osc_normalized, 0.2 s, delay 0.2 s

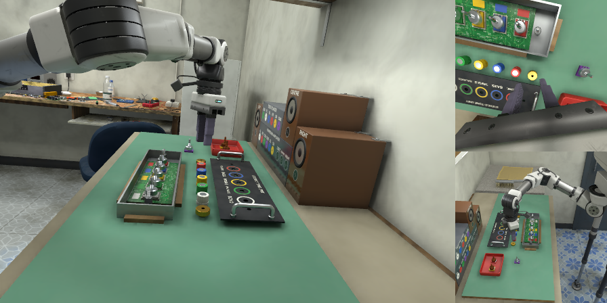R 737 96 91, -2 -6 -100, -26 97 -5, 35. Base. Camera 579 -616 272, 29 92 -27, 95 -27 12

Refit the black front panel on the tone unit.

[0.102, 0.029, -0.018, -0.003, -0.016, -0.206, 0.36, 0.000, 0.000, 0.000]
